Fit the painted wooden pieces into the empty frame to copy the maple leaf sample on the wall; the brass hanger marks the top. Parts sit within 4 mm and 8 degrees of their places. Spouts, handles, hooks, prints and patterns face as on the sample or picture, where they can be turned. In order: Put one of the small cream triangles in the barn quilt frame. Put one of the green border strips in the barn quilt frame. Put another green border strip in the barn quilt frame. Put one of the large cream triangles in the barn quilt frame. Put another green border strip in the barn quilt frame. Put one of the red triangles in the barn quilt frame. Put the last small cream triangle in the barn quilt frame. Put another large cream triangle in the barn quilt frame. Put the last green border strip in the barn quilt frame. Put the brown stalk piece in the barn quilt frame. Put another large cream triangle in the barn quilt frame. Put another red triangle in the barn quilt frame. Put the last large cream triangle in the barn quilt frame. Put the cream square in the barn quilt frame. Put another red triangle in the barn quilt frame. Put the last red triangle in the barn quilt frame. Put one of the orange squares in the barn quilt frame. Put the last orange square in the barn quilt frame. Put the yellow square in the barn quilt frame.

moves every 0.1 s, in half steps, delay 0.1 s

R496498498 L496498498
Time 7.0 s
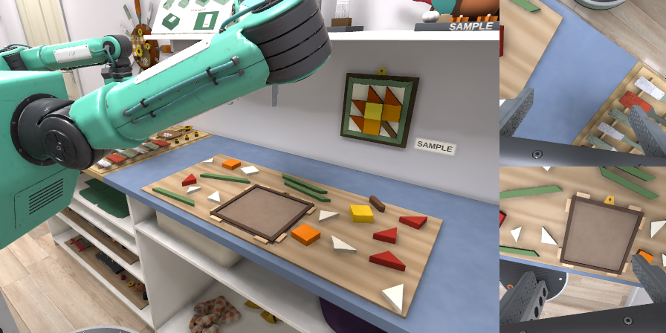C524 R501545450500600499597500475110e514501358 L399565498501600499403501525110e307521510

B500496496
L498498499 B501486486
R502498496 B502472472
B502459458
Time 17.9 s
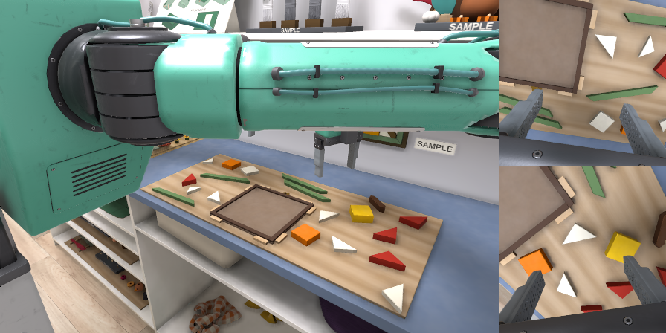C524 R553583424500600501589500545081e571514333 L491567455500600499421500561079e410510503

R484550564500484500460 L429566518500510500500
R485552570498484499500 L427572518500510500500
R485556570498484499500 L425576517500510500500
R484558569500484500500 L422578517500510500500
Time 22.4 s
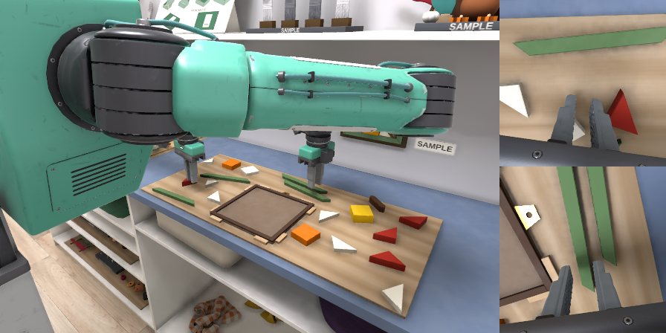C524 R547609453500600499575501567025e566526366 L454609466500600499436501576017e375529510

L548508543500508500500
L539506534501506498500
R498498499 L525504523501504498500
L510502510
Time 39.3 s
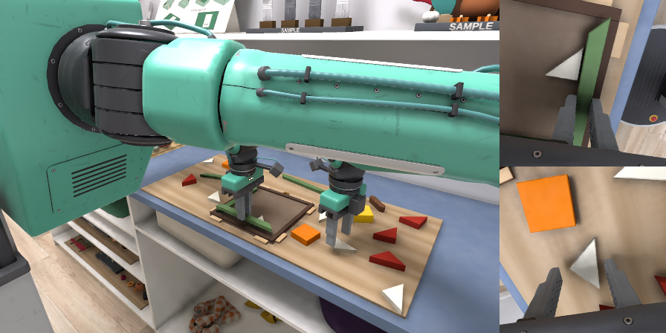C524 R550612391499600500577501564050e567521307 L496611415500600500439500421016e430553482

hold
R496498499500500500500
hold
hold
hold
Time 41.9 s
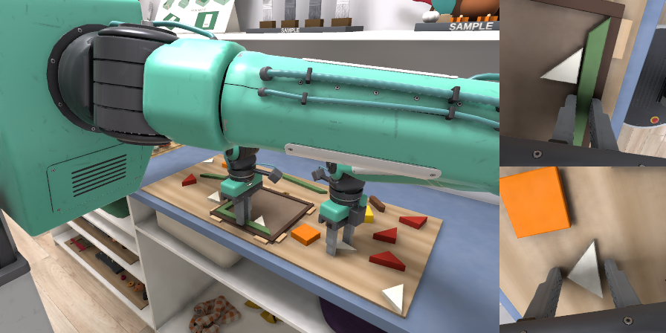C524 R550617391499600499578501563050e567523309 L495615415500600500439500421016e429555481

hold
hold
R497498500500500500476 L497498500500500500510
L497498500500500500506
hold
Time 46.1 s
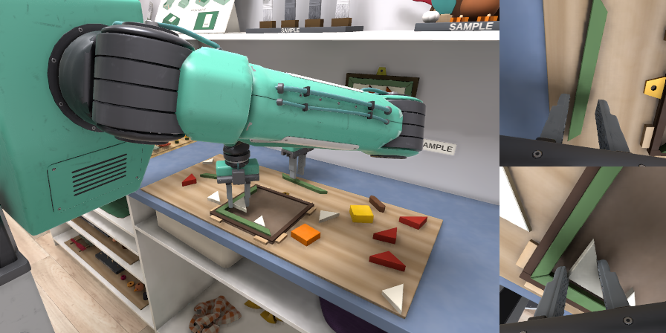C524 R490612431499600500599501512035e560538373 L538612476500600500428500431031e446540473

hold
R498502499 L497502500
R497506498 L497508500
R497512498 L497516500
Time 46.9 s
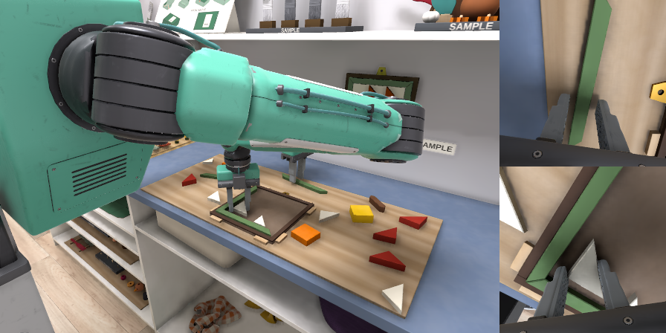C524 R491616431499600500599501513035e560540372 L538616476500600500428500431031e446542471

hold
hold
R498500499500500500510 L497498500500500500478
R498500499500500500505
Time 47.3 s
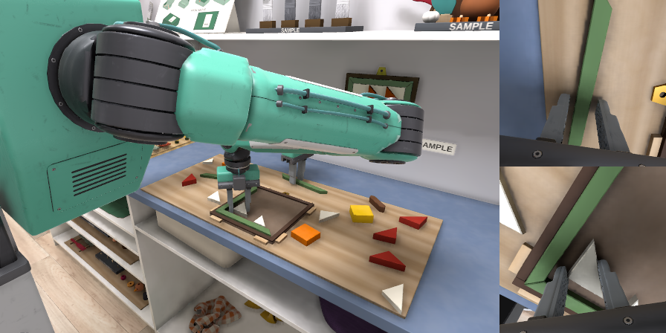C524 R491616431499600500599501513035e560540373 L538617476500600500428500431029e446542471

hold
hold
R497498500500500503500
R497492500498500516500
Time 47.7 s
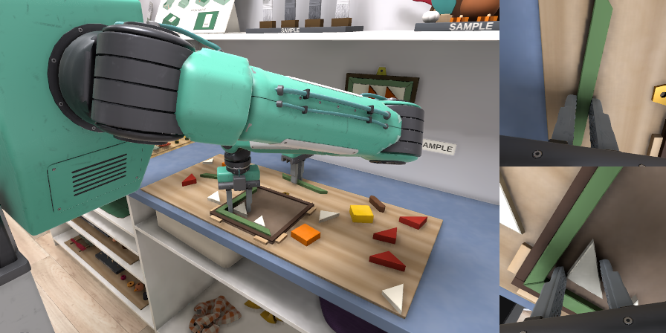C524 R491616431499600500599501513040e560540372 L538617476500600500428500431016e446542470

R497484500496500527500
R496486499498500529500
R491492498499500520500
R484498498500500510500
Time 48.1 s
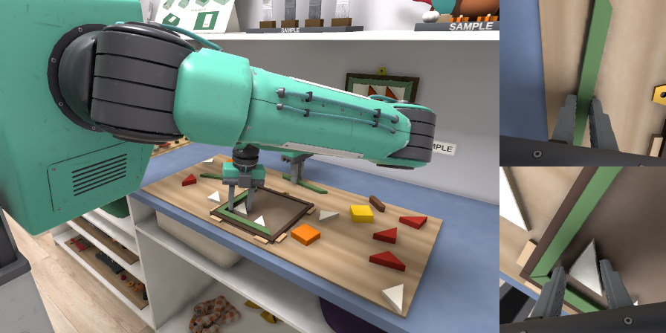C524 R490614431482598498598518512040e562540366 L538617476500600500428500431016e446542471

R477498497
R473498496
R474498494
R480498497
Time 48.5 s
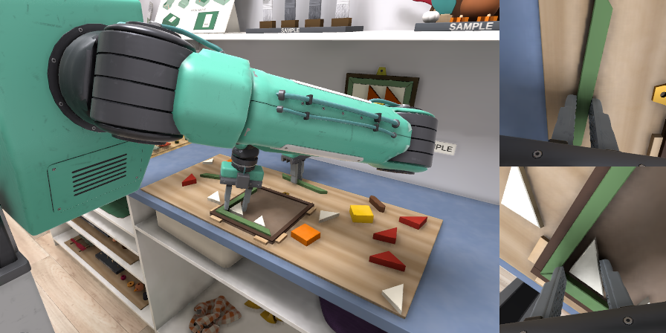C524 R486614430479598498597521513040e561542367 L538617476500600500428500431016e446542471

R484498498
hold
hold
R498492499
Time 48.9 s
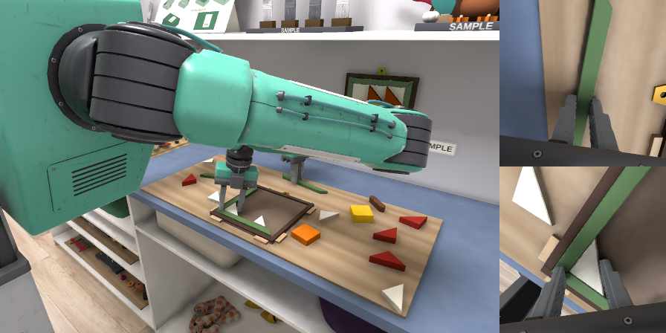C524 R484614430480598498597521512040e561542368 L538617476500600500428500431016e446542470

R500482500 L496496499
R500472500499500494500 L496488499
R501466498500500487500 L496478499
R509468495502494481500e502468520 L497464500
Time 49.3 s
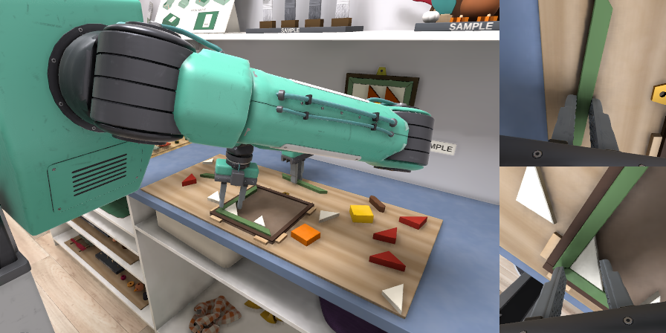C524 R484611430481598497597519512040e561541368 L538616476500600500428500431016e446542471

R525476484505488478500e505468507 L496456499
R549486470503484480500e516468477 L489456488501498498500
R569494458504478483510e524470447 L479464478500496500500
R583498451502474491500e528468423 L464480461500492500500
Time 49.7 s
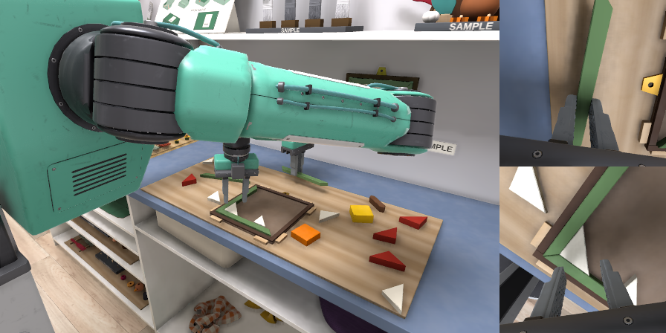C524 R492606426496600499598504522040e564533365 L537608475501600500429501430016e443538476

R590498449501472496500 L452494449500490500500
R592498448498472499500 L440506437500490500500e457528532
R591498447498474499500 L437510435499490502500
R591498447500474500500 L440516437499490502500
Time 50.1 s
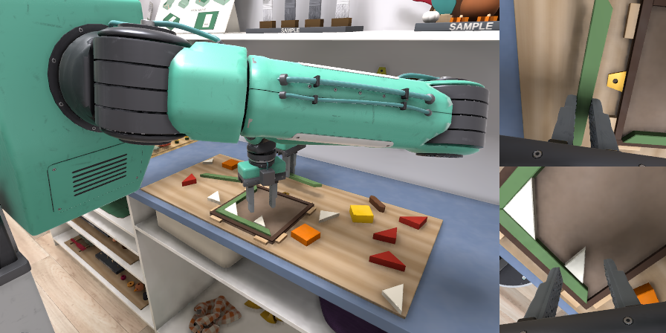C524 R509606417499600500592501539050e569528350 L529607466501600500433501426016e437540482

R592498446500472500500 L448516446500490500500
R592498446500472500500 L463514460500492500500
R592498448500472497500e496474409 L474510474500494500500
R592498448500472497500e491478416 L487506487
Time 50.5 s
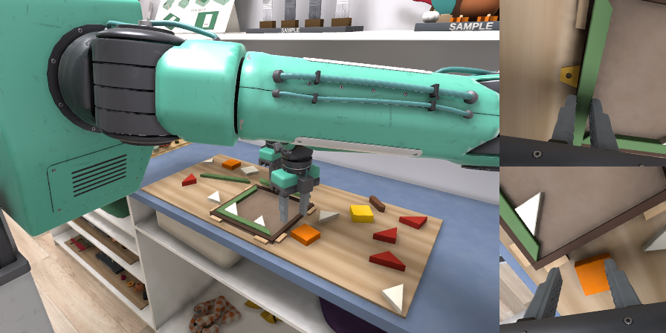C524 R530606404498600500582502558050e570522322 L518610454500600500438500421016e430545486

R592498448498472499500e488480419
R594500447500472500500e483486428
R591502447500472500500e483488435
R591504447500472500500e483488441
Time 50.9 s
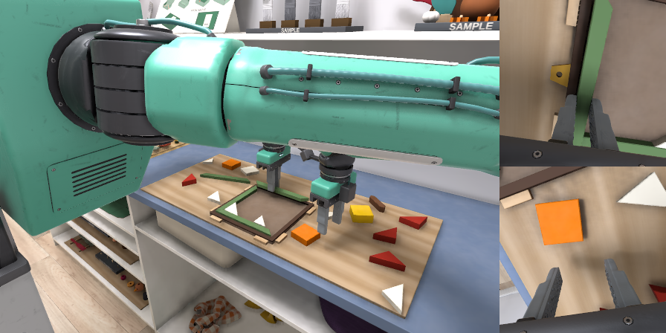C524 R548606395499600500570501571050e568519310 L517611453500600500439500421016e430545485

R587506449500472497500
R580508454500474497500
R570510461498474499500 L497496500
R551510472500478500500
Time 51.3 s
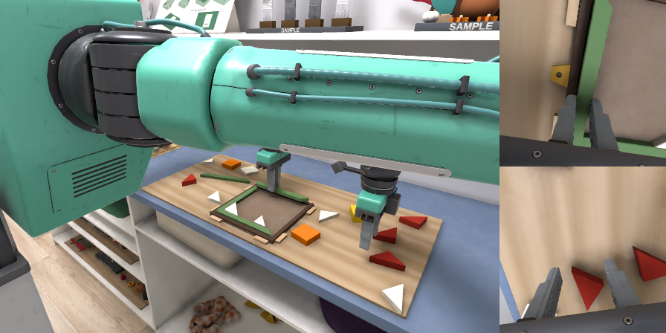C524 R566608384499600499555501583050e564517298 L517611453500600500439500421016e430546486

R531508481501484498500
R513502490
hold
hold
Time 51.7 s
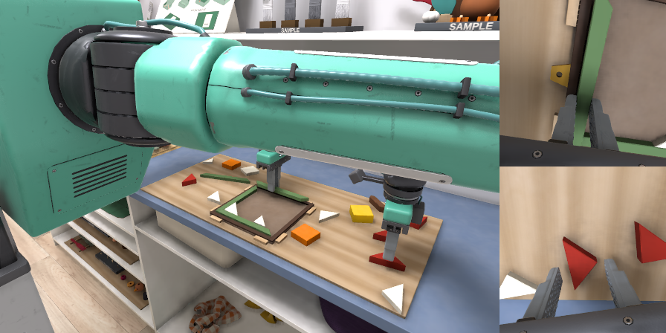C524 R574610380499600500545501589050e563517295 L517611453500600500439500421016e430546486

hold
R496502502 L497500500
R496508502 L496502499
R496514502 L496508499
R497518500 L498512499
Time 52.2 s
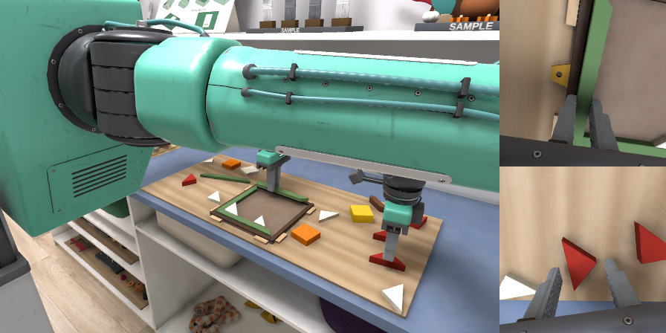C524 R574611380500600500545501589050e563517296 L517611453500600500439500421016e430546486

R498516499 L498512499
R498510499 L497510500
R497504500500498500500 L499506502
L499504502
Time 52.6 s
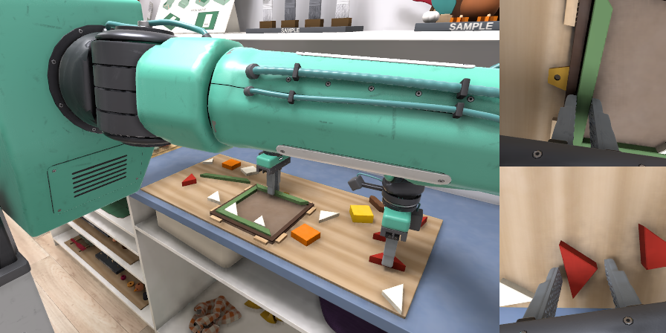C524 R574615380499600500545501589050e563518297 L517615453500600500439500421016e430547485

hold
L497500500
hold
hold
R497498500500500500476 L497498500500498500510
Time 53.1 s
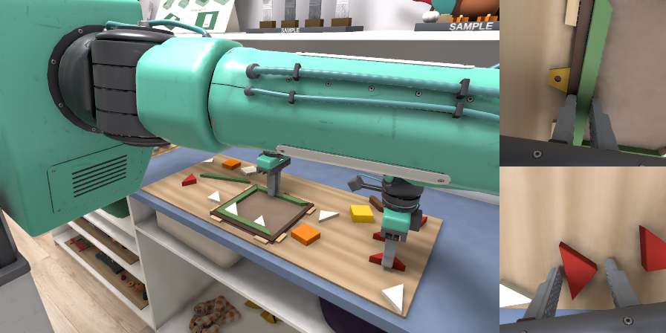C524 R574615380499600500544501590050e563518297 L517615453500600500439500421016e430547485

L497498500500498500506
hold
L498498499
R497494498 L498494499
R497484498 L498486499
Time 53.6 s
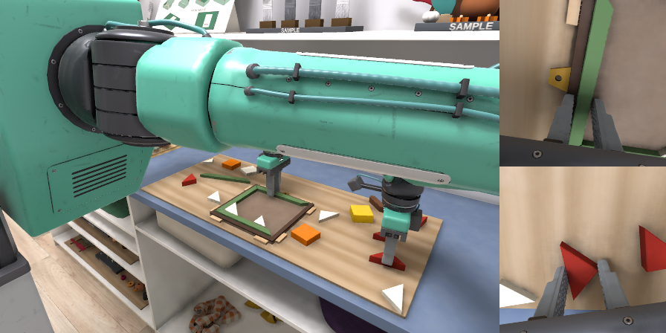C524 R574615381499600499544501590035e563518298 L517615453500600500440500420022e430547485

R497472500 L497474500
R497460500 L496464499
R497456500500502500500 L492464504500506500500
R493460502500504500500 L487470510500514500500
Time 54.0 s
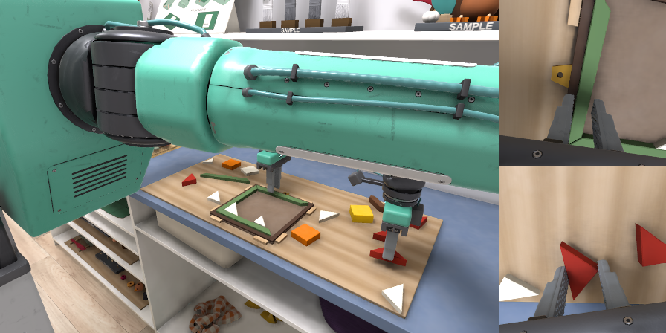C524 R574610380499600500544501590035e563518296 L517611453500600500440500420022e430545486

R480472509500508500500 L477478525500524500519
R463484521500516500500 L464488538498532499500
R446492536500522500500 L456496549498538499500
R431496545500524500500e518502548 L451500555500540500500
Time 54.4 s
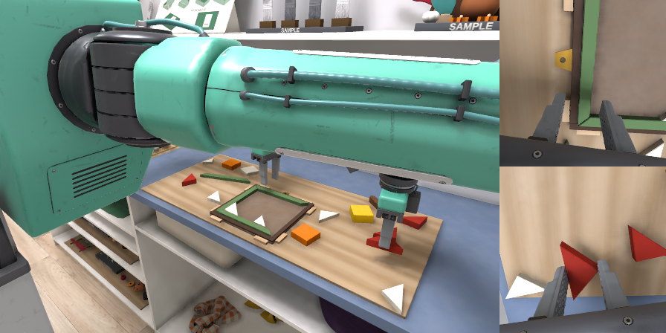C524 R569604383499600500552501585035e563517297 L512606459501600500426500433041e423542492

R421498547500524500500e520498555 L448498558500540500500
R420498549500526500500e520504562 L448498556500538500500
R419498550500526500500 L448498556500538500500
R417498549500526500500 L448498556500538500500
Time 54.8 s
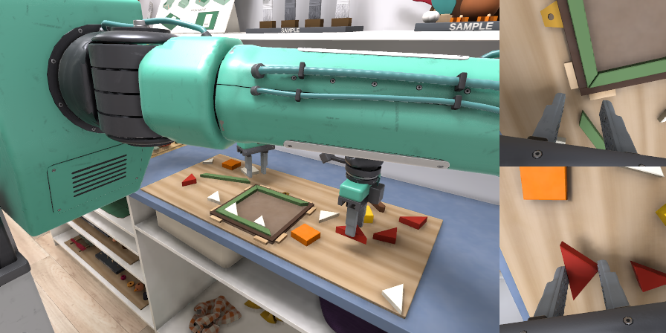C524 R556604392499600499565501576035e566517305 L503607470501600500411501454041e414540498

R417500549500526500500 L448498558499538502500
R416498551500526500500 L448498558499540502500
R418498552502526501500 L449498557500540500500
R419498550502526501500e507512587 L448498556500540500500
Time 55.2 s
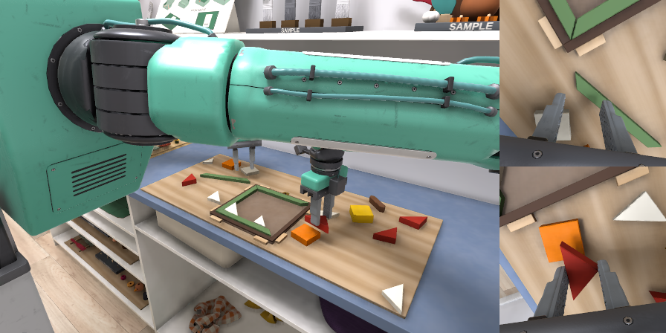C524 R537604404500600499579501561035e570521324 L492607483500600499401500484041e400536504

R417498549500526500500 L447498557500538500500
R417498549500524500500 L447498557500538500500
R419500550500524500500 L448498556500540500500
R419502550500526500500 L449498557500540500500
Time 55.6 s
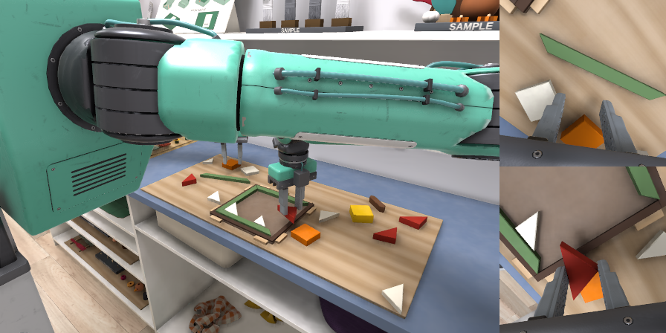C524 R520604414499600499589501546035e570525343 L481607495501600499401501512041e388534507

R419504550502526501500e484520597 L451500555500538500500
R420508549502526501500 L449502557500538500500
R425512545500526500500 L449504557500540500500
R432514540500526500500 L449508557500540500500
